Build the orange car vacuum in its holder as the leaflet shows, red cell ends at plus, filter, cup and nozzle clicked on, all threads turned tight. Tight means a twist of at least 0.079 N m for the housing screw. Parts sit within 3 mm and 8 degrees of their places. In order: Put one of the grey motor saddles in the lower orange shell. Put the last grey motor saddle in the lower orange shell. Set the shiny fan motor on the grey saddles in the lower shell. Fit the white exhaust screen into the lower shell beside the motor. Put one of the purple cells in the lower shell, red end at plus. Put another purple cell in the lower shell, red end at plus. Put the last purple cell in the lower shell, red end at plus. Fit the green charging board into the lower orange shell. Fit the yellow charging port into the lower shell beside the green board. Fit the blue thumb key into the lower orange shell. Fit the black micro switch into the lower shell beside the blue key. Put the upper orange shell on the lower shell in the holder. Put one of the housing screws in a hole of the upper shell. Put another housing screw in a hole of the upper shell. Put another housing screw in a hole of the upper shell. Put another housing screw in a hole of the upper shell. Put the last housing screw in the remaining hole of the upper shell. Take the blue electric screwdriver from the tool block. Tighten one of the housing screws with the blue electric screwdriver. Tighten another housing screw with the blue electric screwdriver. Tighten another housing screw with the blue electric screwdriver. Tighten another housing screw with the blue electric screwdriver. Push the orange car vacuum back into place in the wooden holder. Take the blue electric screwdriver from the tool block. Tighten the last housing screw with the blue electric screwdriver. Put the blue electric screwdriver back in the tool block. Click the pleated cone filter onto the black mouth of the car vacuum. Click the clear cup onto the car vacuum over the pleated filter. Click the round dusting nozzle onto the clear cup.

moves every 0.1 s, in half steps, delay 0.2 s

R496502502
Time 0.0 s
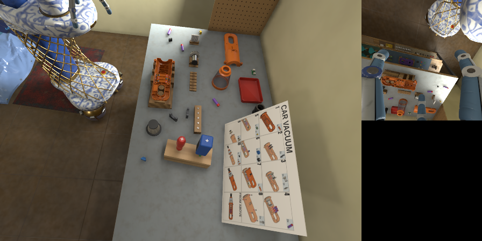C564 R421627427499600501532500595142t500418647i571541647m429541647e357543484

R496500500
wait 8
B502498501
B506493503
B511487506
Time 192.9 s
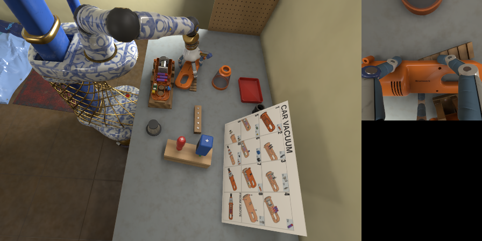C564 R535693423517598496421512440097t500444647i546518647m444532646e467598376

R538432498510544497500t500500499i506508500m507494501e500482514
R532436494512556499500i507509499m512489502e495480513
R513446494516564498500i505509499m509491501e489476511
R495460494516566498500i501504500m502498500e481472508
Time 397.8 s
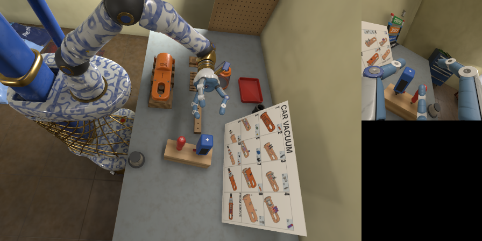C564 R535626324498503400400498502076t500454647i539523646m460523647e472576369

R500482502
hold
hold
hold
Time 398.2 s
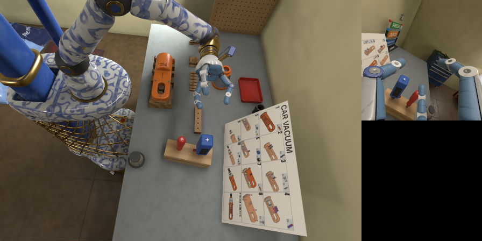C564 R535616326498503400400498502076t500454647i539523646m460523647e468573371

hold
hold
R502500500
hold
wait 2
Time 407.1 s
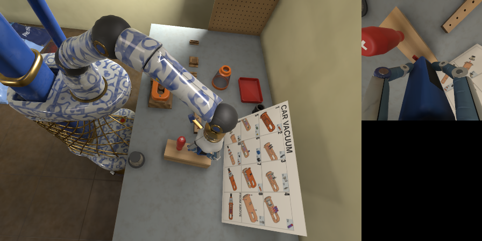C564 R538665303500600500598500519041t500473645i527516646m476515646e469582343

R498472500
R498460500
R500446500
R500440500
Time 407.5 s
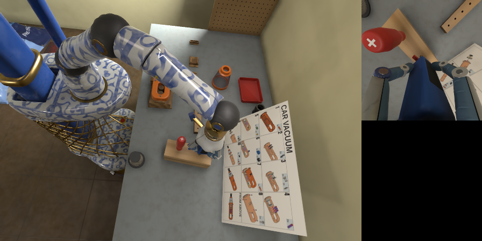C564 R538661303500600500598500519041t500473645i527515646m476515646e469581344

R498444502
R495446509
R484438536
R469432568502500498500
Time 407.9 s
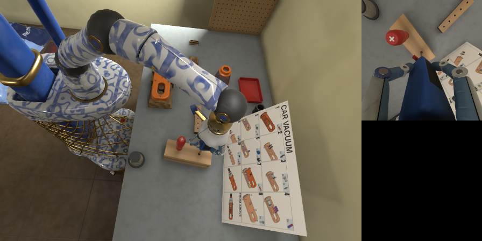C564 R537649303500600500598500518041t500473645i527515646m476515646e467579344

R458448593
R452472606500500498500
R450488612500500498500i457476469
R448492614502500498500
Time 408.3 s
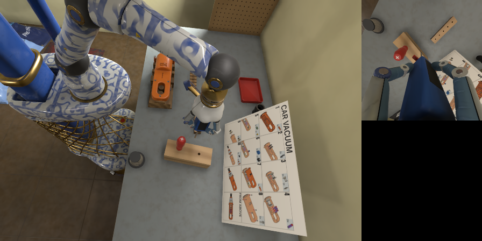C564 R530638319502600500598498518041t500473645i527515646m476515646e458569353

R448494612502500498500
R450496614502500498500
R450496614
R448498614502500500500
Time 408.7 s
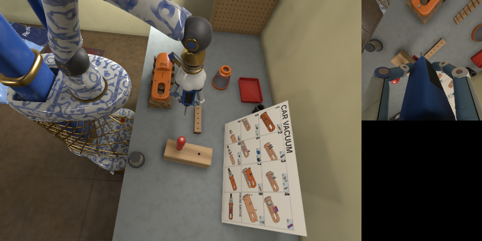C564 R519636343505600499598496519041t500473645i527516646m476515646e441558366

R448500612502500498500
R450498614502500498500
R450498614502500498500
R450498612
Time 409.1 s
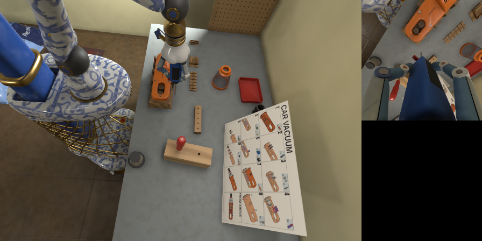C564 R508636368507600499598493519041t500473645i527516646m476515646e426554374

R450498614502500500500
R450498614502500498500
R450500614
R448500614502500498500
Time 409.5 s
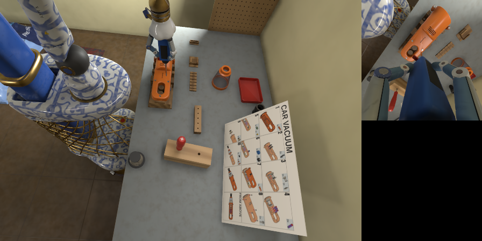C564 R497636392509600498598491519041t500473645i527516646m476515646e415554377

R452500614
R454502606504500500500
R468510574504500500500
R483518542
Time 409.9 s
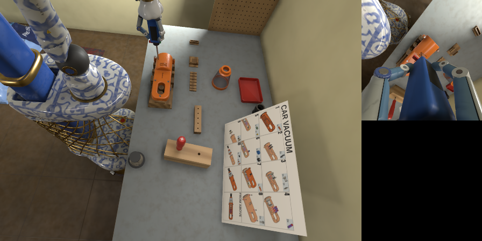C564 R486637417511599498598489518041t500473645i527516646m476515646e410554379

R494516519t500534481i457476468m541475466
R497508508
hold
hold
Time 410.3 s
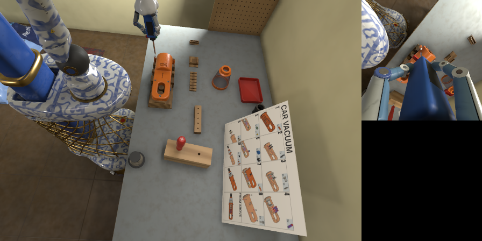C564 R482640425511599499598489518041t500473645i527516646m476515646e412554380

hold
R497504506
R493512513
R495512511
R498506502
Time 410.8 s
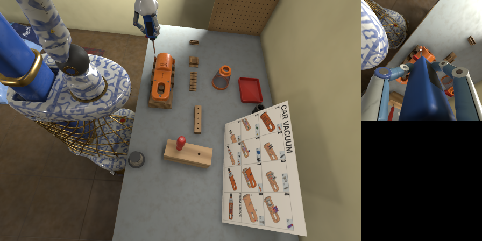C564 R482641426511599500598489518041t500473645i527516646m476514646e412554380

R500506500
R500506500
R502506498
R502504496
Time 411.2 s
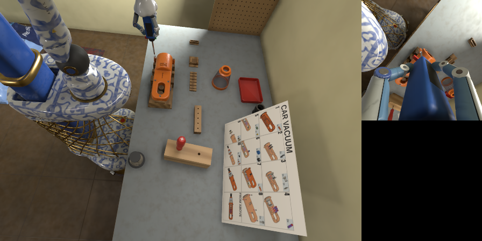C564 R481643427511599500598489518041t500473645i527516646m476514646e413554380

R502500500
R500500504
R496500504
R494500501
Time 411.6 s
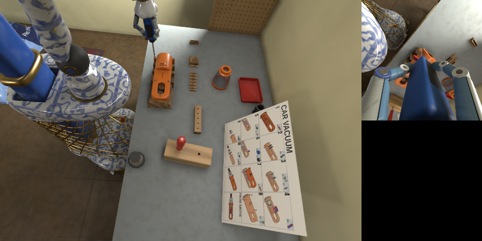C564 R482644427511599500598489518041t500473645i527516646m476514646e414554380

R498500498
R502500496
R502500498500500498500
hold
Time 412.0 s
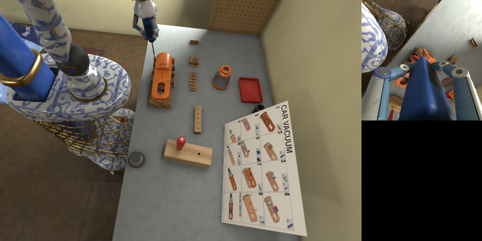C564 R481645427511599500598489518041t500473645i527516646m476514646e414554380

R496500500499500494500
R494500499499500490500
R494500499497500488500
R496502498497500488500
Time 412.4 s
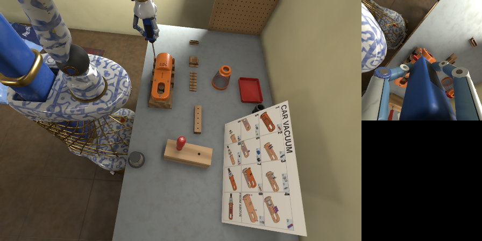C564 R481645427514599499597487518041t500473645i527516646m476514646e412554380

R496500498497500490500
R498500498495500492500
hold
hold
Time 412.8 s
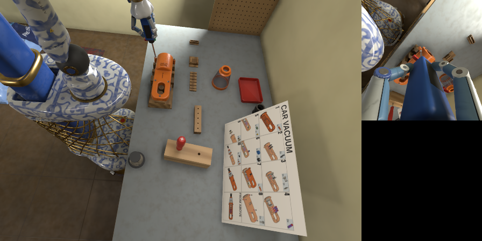C564 R480645427521598497596480519041t500473645i527516646m476514646e408554380

Rt500533481i457477469
hold
hold
R502500500498500496500
R502500500497500494500
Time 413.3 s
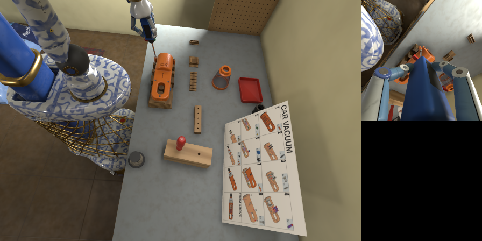C564 R480645427522597496596479519041t500473645i526516646m476515646e408554380

hold
R502500498t500532483m541474465
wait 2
R502502498
hold
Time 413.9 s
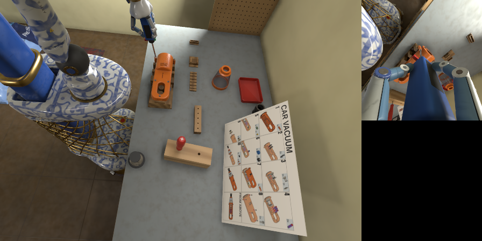C564 R480645427524597496595477519041t500473645i526516646m475514646e408554380

hold
hold
hold
Rm542475464
hold
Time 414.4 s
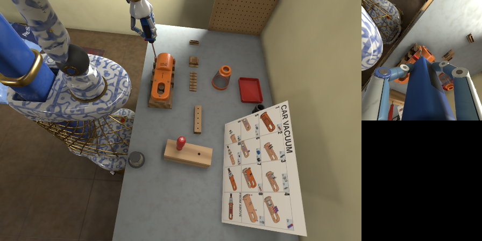C564 R480645427524597496595477519041t500473645i526517646m475514646e408554380

hold
hold
hold
hold
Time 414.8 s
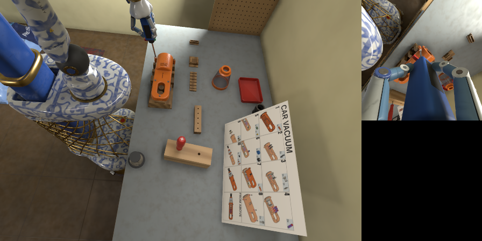C564 R480645427524597496595477519041t500473645i526516646m475514646e408554380

R504502498
hold
hold
hold
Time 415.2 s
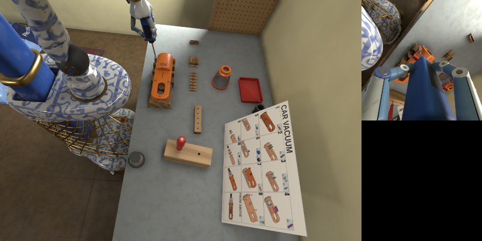C564 R480645427524597496595478519041t500473645i526516646m475514646e408554380

R502504498
hold
hold
hold
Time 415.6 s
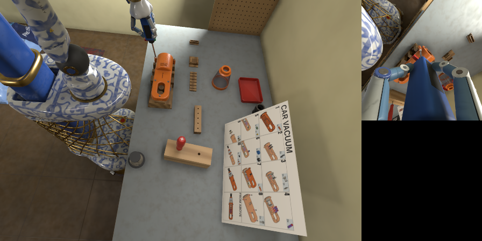C564 R480646427524597496595478519041t500473645i526517646m476514646e408554380

hold
hold
hold
hold
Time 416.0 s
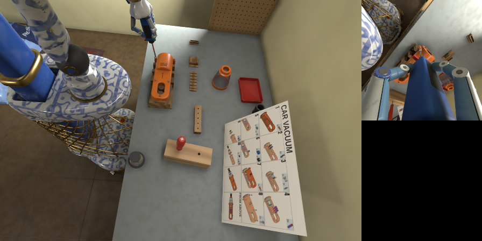C564 R480646427524597496595477519041t500473645i526516646m476514646e408554380

hold
hold
hold
Ri458476469m542476463
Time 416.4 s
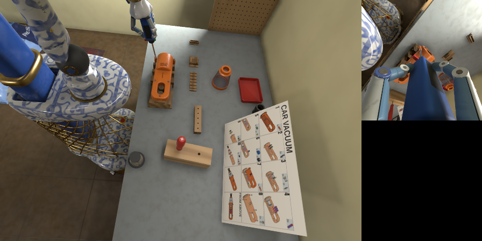C564 R480646427524597496595477519041t500473645i526516646m476514646e408554380

hold
hold
hold
hold
